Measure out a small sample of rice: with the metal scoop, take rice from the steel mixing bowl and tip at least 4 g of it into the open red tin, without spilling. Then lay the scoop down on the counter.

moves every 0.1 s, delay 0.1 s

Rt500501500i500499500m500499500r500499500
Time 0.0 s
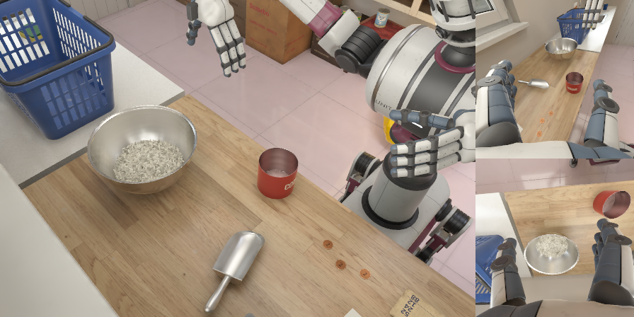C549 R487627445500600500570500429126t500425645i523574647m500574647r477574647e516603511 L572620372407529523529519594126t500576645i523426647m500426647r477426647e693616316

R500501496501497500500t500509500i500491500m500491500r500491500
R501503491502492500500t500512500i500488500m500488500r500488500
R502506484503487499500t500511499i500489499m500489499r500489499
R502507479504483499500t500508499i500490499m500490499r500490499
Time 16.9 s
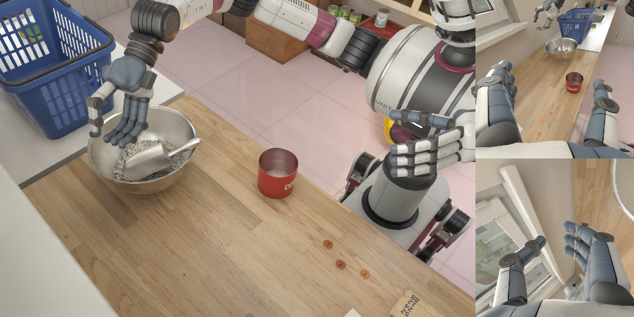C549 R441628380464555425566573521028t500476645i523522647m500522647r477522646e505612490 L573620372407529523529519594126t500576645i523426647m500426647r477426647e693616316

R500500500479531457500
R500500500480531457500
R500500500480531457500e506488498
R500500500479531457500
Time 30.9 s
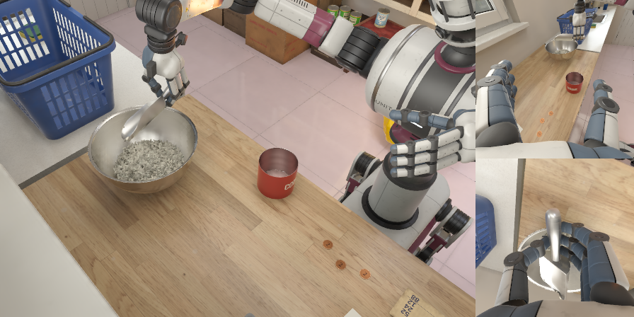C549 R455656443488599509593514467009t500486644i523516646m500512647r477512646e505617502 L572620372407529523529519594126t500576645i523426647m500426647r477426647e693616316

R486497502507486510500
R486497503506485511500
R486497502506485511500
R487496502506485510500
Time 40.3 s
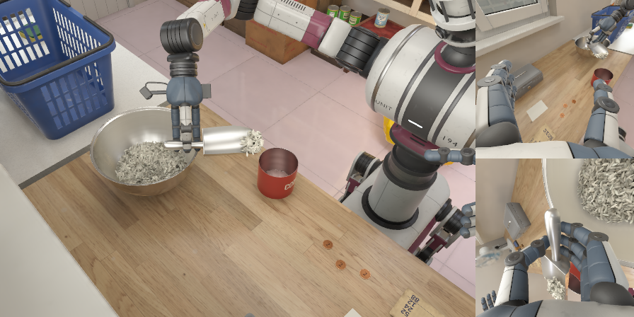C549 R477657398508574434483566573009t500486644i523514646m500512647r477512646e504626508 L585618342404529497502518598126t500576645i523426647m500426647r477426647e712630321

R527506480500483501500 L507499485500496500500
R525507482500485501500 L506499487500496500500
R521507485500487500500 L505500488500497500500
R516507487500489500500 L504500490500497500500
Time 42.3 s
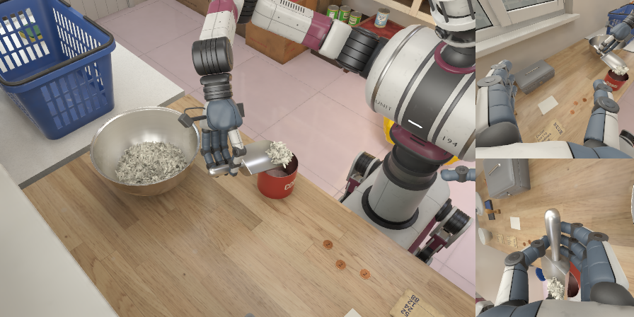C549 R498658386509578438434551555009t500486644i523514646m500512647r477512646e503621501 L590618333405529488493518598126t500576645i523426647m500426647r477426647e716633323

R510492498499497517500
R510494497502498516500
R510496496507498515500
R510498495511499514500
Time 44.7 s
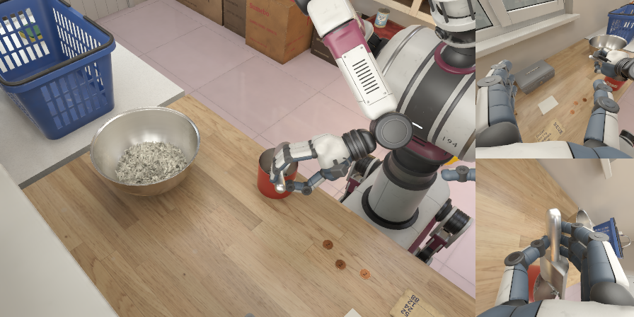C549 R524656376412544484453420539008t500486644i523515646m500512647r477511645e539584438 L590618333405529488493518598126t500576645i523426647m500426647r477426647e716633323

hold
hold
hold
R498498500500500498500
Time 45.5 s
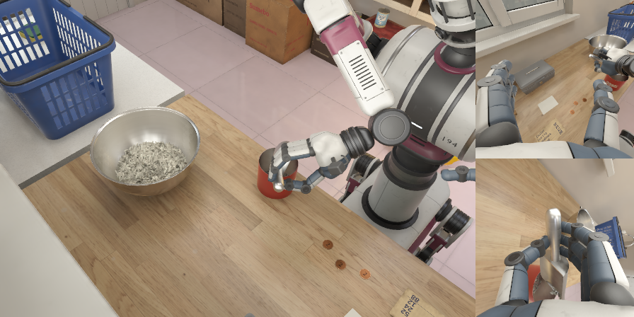C549 R522654376416552484447426541008t500486644i523515646m500512647r477511645e534583446 L590618332405529488493518598126t500576645i523426647m500426647r477426647e716633323

R485486504494501482500
R484488503493501481500
R483491500494501481500
R483496495496502481500
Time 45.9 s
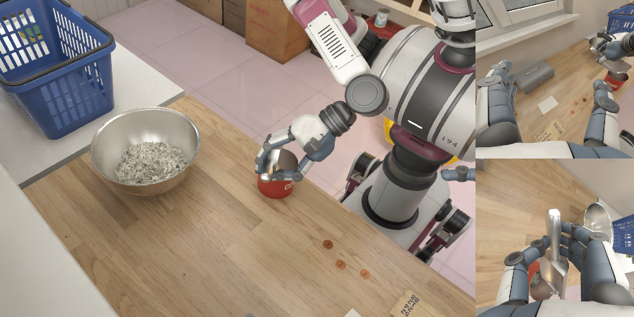C549 R516649378432571480430447548008t500486644i523515646m500512647r477511645e523587460 L590618333405529488493518598126t500576645i523426647m500426647r477426647e716633323

R484501489497502481500r500486494
R484506484498502481500
R483509481498502480500
R483510480498503480500
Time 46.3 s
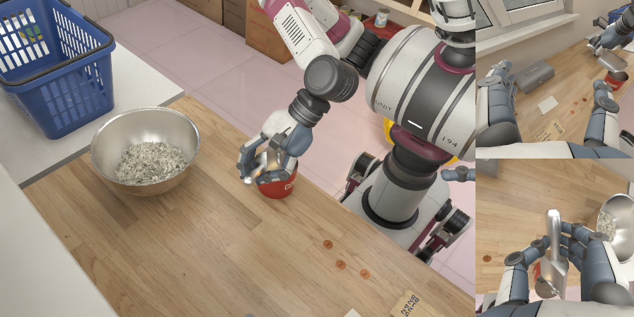C549 R509651373454586478420470552008t500486644i523515646m500512647r477511645e516594461 L590618333405529488493518598126t500576645i523426647m500426647r477426647e716633323

R484511481498504481500
R485512481497504481500
R485515481496504481500
R484521482495505481500
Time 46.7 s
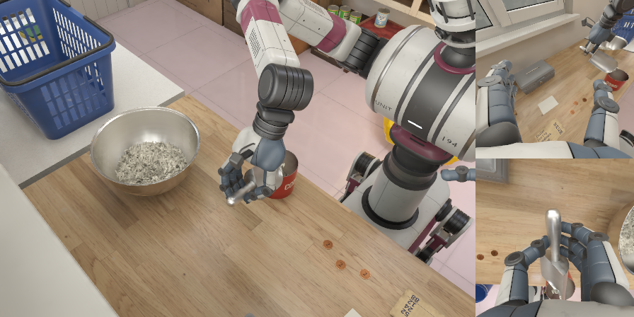C549 R503656364479595477418495557008t500486644i523515646m500512647r477511645e511604457 L590618333405529488493518598126t500576645i523426647m500426647r477426647e716633323

R484527482495506482500
R485535482494506482500
R486542482493506483500
R486547485493507484500
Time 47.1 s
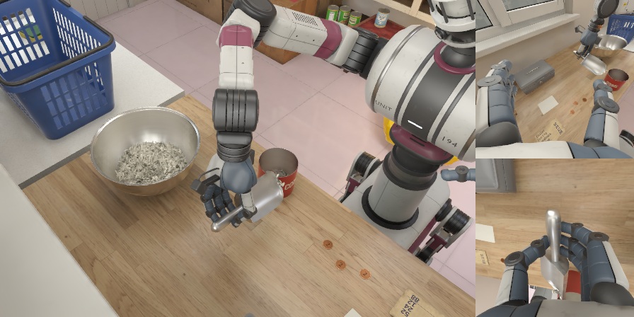C549 R497669356502595470425521563008t500486644i523515646m500512647r477511645e506617452 L590618333405529488493518598126t500576645i523426647m500426647r477426647e716633323

R487547486494506486500
R491542489495505489500
R495535493496504492500
R497524497
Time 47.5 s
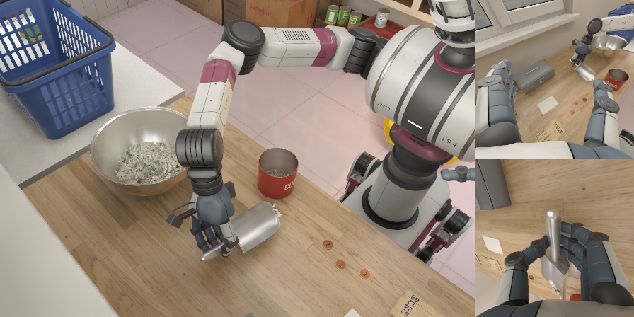C549 R493687351517591462436540566008t500486644i523515646m500512647r477511645e503631450 L589618332405529488493518598126t500576645i523426647m500426647r477426647e716633323

R499515499
R500508500
R501504500
R500502500
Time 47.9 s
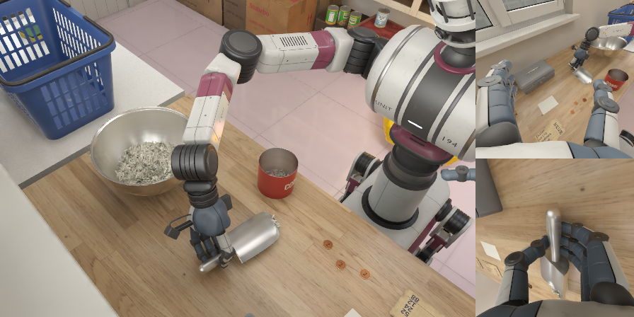C549 R492693350519590461438542566008t500486644i523515646m500512647r477511645e502633450 L590618333405529488493518598126t500576645i523426647m500426647r477426647e716633323

hold
hold
hold
hold
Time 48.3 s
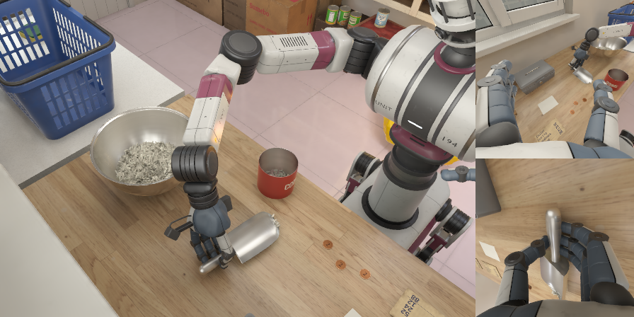C549 R492693350519590461438542566007t500486644i523515646m500511647r477511645e502634449 L590618333405529488493518598126t500576645i523426647m500426647r477426647e716633323

Rt500519489i500490496m500489495r500492497
Rt500515491i500496499m500486494r500497500
Rt500515491m500485494
Ri500498500r500498500
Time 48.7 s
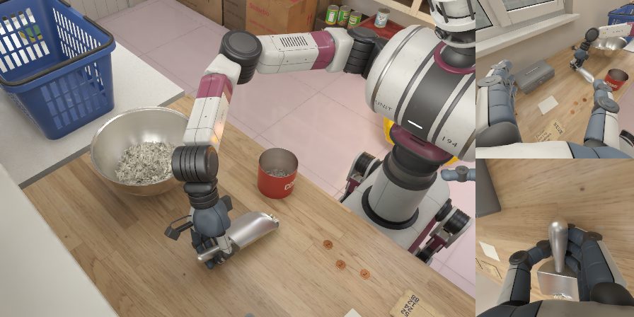C549 R492693350518590461438542566000t500498640i523501641m500509646r477499641e502634450 L590618333405529488493518598126t500576645i523426647m500426647r477426647e716633323

Rm500484494
Rr500498499
Rt500514491i500499500m500483493r500498499
Rt500514492i500499500m500482493
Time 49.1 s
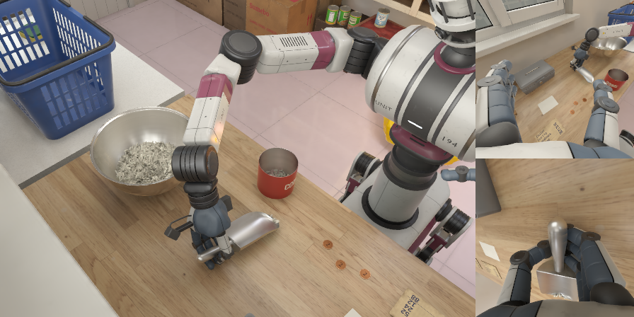C549 R492693350518590461438542566000t500499639i523500641m500510646r477498641e502634450 L590618333405529488493518598126t500576645i523426647m500426647r477426647e716633323

Rr500498500
Ri500499500
Rt500514491m500481492r500497499
Rt500515491i500498500
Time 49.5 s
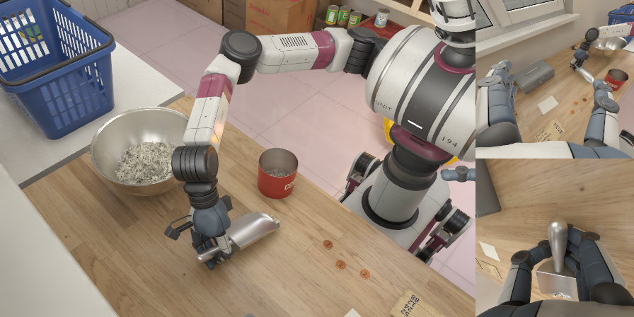C549 R492693350518590461438542566000t500500640i523500641m500510647r477497641e502634450 L590618333405529488493518598126t500576645i523426647m500426647r477426647e716633323

Rr500497499
Ri500498499m500480492
Ri500497499r500497499
Rt500515490
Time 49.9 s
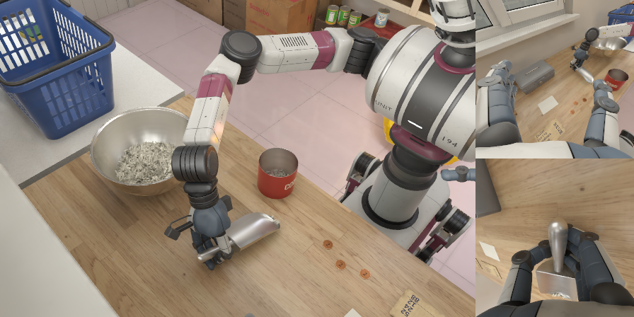C549 R492693350518590461438542566000t500500640i523499641m500510648r477497641e502634450 L590618333405529488493518598126t500576645i523426647m500426647r477426647e716633323

Rm500479491r500497499
Rt500516490
hold
Rr500497499
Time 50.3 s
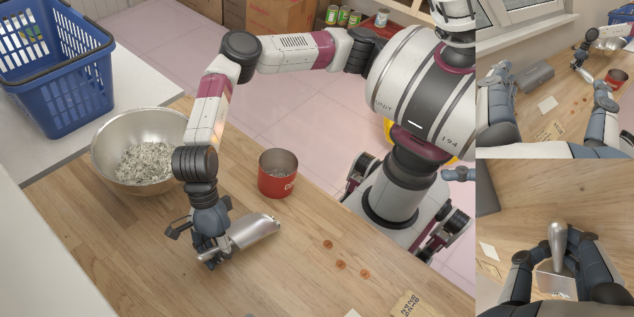C549 R492693350518590461438542566000t500500640i523498641m500510648r477496642e502634450 L590618333405529488493518598126t500576645i523426647m500426647r477426647e716633323

hold
hold
Rr500496498
hold
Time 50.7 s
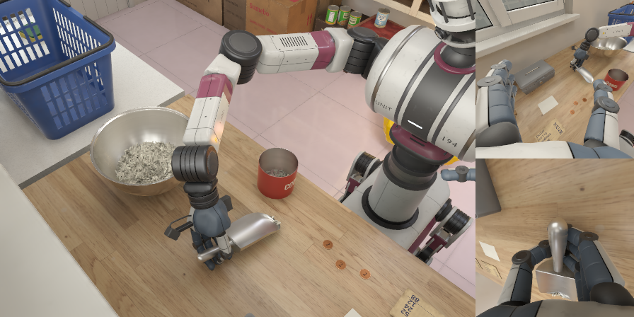C549 R492693350518590461438542566000t500500640i523498642m500510648r477496642e502634450 L590618333405529488493518598126t500576645i523426647m500426647r477426647e716633323

hold
hold
hold
Rr500497499
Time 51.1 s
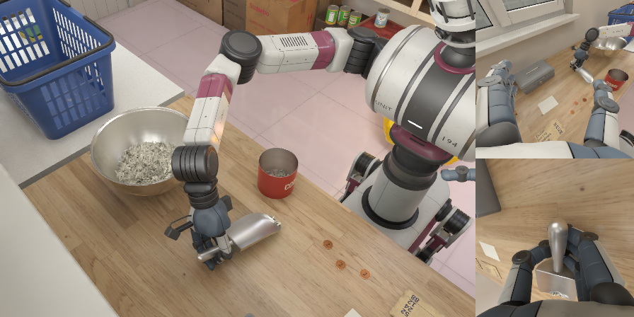C549 R492693350518590461438542566000t500500640i523498641m500510648r477496642e502634450 L590618333405529488493518598126t500576645i523426647m500426647r477426647e716633323

Rt500516489m500478491
hold
Rt500516489i500498499
hold
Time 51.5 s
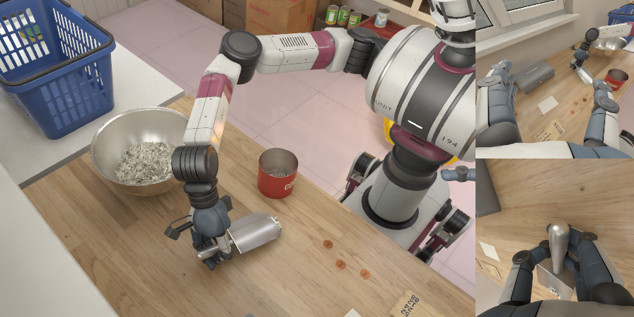C549 R492693350518590461438542566000t500502640i523497641m500510649r477494641e502634450 L590618333405529488493518598126t500576645i523426647m500426647r477426647e716633323

Rm500477490
Rt500515490i500499500
hold
hold
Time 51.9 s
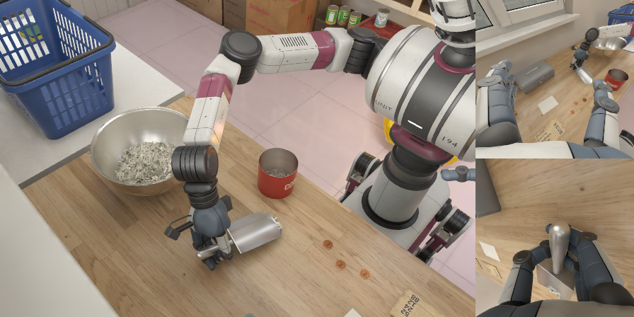C549 R492693350518590461438542566000t500502639i523496641m500511649r477494641e502634450 L590618333405529488493518598126t500576645i523426647m500426647r477426647e716633323

hold
Rt500509495m500485495
Rt500502499m500497499r500499500
Rt500499500i500501500m500501500r500501500
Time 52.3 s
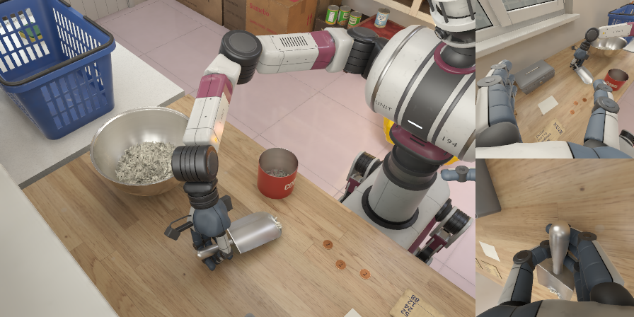C549 R492693350518590461438542566000t500502640i523496641m500511649r477494641e502634450 L590618333405529488493518598126t500576645i523426647m500426647r477426647e716633323

Rt500498499i500503500m500502499r500503500
Rt500496500i500505500m500502499r500505500
Rt500492501i500509502m500505499r500510502
Rt500481504i500519504m500510498r500521504
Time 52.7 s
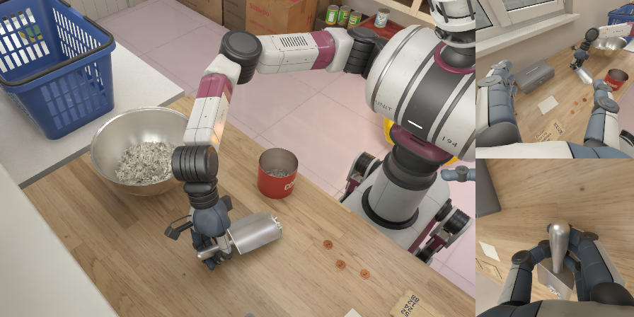C549 R492693350518590461438542566000t500499640i523500641m500514649r477497641e502634449 L590618333405529488493518598126t500576645i523426647m500426647r477426647e716633323

Rt500476504i500528504m500513498r500520504
Rt500480503i500529503r500520503
Rt500486502i500525501r500514502
Ri500517500m500505500
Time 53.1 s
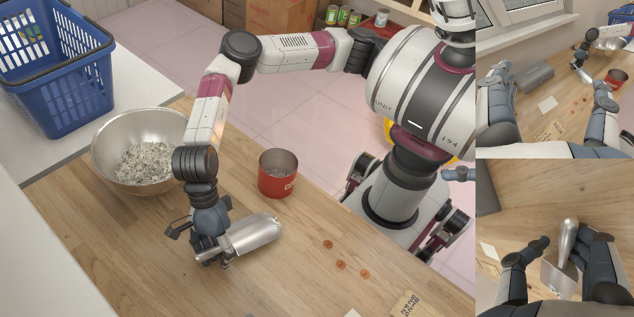C549 R492693350518590461438542566029t500478644i523529646m500524646r477519646e502633450 L590618333405529488493518598126t500576645i523426647m500426647r477426647e716633323

Ri500504501m500504500r500507501
R499500502i500499501m500503500r500506501
R498497503i500497501r500506501
R497490506t500499500i500496501m500501500r500506501
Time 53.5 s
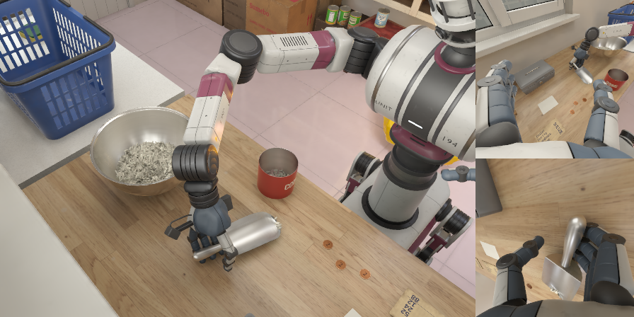C549 R492693350518590461438542566038t500473645i523535646m500528646r477524646e502633450 L590618333405529488493518598126t500576645i523426647m500426647r477426647e716633323

R496478509i500493500r500506501
R495468511m500499500r500500501
R494461513i500495500m500498500r500498500
R493456514
